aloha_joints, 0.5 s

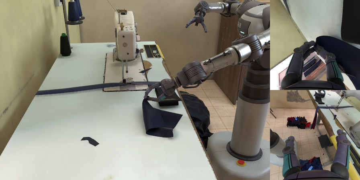R joints 123 101 59 129 -46 -48 17, 269 -194 896, 34 83 -44, 93 -24 26, 83, tips 0 -50 96, 8 49 97, -8 49 97. L joints 82 35 66 22 -19 -17 -84, 578 384 805, 88 2 -47, -41 52 -75, 0, tips 0 3 97, 8 -5 98, -8 -3 97. Torso joints 198. Camera 668 1215 1232, -5 -90 -43, -100 6 -1
[1.430, 0.613, 1.147, 0.390, -0.329, -0.299, -1.458, 0.00, 0.000, 0.003, 0.097, 0.008, -0.005, 0.098, -0.008, -0.003, 0.097, 2.148, 1.769, 1.022, 2.260, -0.802, -0.837, 0.302, 1.00, 0.000, -0.050, 0.096, 0.008, 0.049, 0.097, -0.008, 0.049, 0.097, 0.198]

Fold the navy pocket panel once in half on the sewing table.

[1.714, 0.764, 0.776, 0.715, -0.338, -0.232, -1.025, 0.00, 0.000, -0.004, 0.094, 0.008, 0.001, 0.096, -0.008, 0.002, 0.095, 2.148, 1.769, 1.022, 2.260, -0.802, -0.837, 0.302, 1.00, 0.000, -0.050, 0.096, 0.008, 0.049, 0.097, -0.008, 0.049, 0.097, 0.198]
